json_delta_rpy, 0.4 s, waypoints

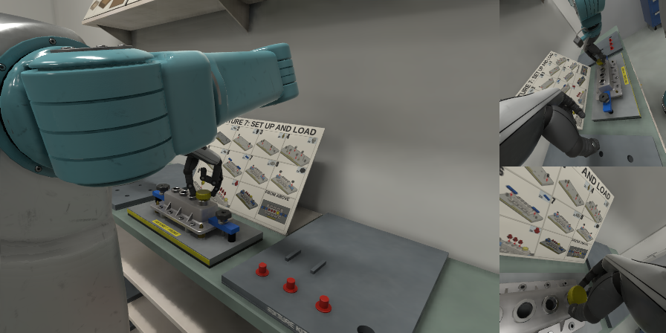R 444 -30 113, 0 1 -100, 55 -83 -1, 21, tips 13 20 124, 15 67 125, 7 45 63. L 491 273 174, 0 0 -100, -40 92 0, 30, tips 15 -16 124, 15 -78 125, 7 -44 74. Base. Camera -76 -456 355, 84 49 -25, 51 -86 4

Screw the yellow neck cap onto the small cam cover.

{"right": {"position": {"x": 0.9, "y": -1.8, "z": 0.3}, "rotation": {"roll": -0.5, "pitch": 0.1, "yaw": -23.0}, "grip": 0.06, "thumb": {"thumb_x": 6.0, "thumb_y": 14.0, "thumb_z": -2.0}, "index": {"index_x": 1.3, "index_y": -8.8, "index_z": -2.0}, "middle": {"middle_x": 0.0, "middle_y": 0.0, "middle_z": -0.1}}, "left": {"position": {"x": 0.8, "y": -0.1, "z": -0.5}, "rotation": {"roll": 0.0, "pitch": 0.1, "yaw": 0.0}, "thumb": {"thumb_x": 0.5, "thumb_y": -0.1, "thumb_z": 0.0}, "index": {"index_x": -0.7, "index_y": 0.3, "index_z": -0.3}, "middle": {"middle_x": 0.0, "middle_y": 0.3, "middle_z": -0.4}}, "base": {"forward": 0.1, "left": 0.1, "turn_left": 0.0}}
